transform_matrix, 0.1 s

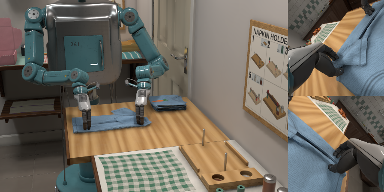R 512 14 18, 5 0 -100, 99 13 5, 35, tips 15 21 124, 21 70 126, 4 71 126. L 481 254 18, 3 0 -100, -99 15 -4, 39, tips 15 -20 124, 21 -73 125, 4 -77 125. Base. Camera 2045 106 684, -94 10 -33, 11 99 -1
right matrix: -0.126 0.991 0.046 0.512 0.992 0.125 0.005 0.014 -0.001 0.046 -0.999 0.018; gripper: 0.035; thumb: 0.015 0.021 0.124; index: 0.021 0.070 0.126; middle: 0.004 0.071 0.126
left matrix: -0.154 -0.987 0.035 0.481 -0.988 0.154 -0.004 0.254 -0.002 -0.035 -0.999 0.018; gripper: 0.039; thumb: 0.015 -0.020 0.124; index: 0.021 -0.073 0.125; middle: 0.004 -0.077 0.125
base: 0.000 0.000 0.000

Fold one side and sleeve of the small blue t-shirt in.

right matrix: -0.125 0.991 0.045 0.510 0.992 0.125 0.004 0.014 -0.001 0.045 -0.999 0.017; thumb: 0.015 0.020 0.124
left matrix: -0.154 -0.988 0.034 0.480 -0.988 0.154 -0.004 0.254 -0.001 -0.034 -0.999 0.017; thumb: 0.015 -0.020 0.125
